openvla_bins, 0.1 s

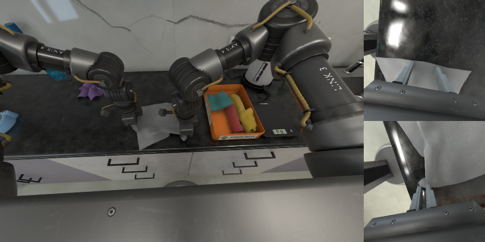R 13 54 539, 0 56 83, -7 -83 56, 10. L -215 15 587, -1 56 83, -17 -82 55, 55. Base. Head -3 56. Camera 521, 0 -56 -83

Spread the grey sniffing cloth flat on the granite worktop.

128 132 132 129 129 129 23 128 129 130 128 129 129 126 128 128 128 128 128
